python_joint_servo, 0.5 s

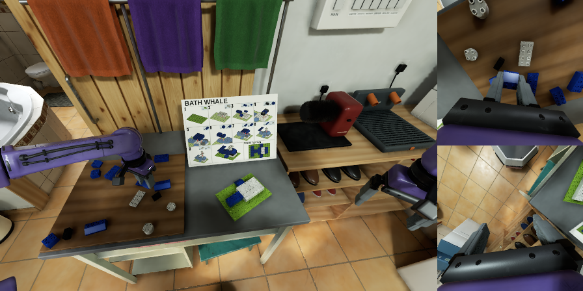R joints 151 96 52 128 43 144 -171, 350 -376 237, 0 0 -100, 50 86 0, 94. L joints 123 59 45 109 -56 -83 46, 479 299 89, 0 1 -100, 34 94 1, 30. Torso joints 760. Base. Camera 132 6 640, 71 5 -70, 7 -100 0
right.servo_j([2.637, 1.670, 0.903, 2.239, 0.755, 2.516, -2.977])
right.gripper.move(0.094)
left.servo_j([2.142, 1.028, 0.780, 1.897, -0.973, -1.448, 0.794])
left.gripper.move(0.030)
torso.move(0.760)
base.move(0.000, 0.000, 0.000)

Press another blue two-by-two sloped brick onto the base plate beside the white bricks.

right.servo_j([2.636, 1.671, 0.903, 2.239, 0.755, 2.516, -2.978])
left.servo_j([2.114, 0.606, 0.829, 1.872, -0.871, -1.274, 1.458])
left.gripper.move(0.020)
